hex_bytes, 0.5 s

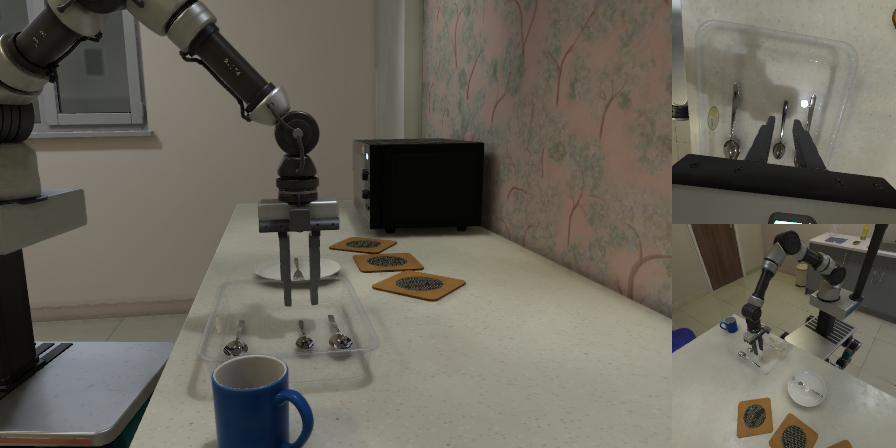R -64 286 842, 0 100 1, 99 0 12, 32. Camera 349, 0 19 98, 100 2 0

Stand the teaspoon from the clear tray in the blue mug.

8038008AA800800800BF3
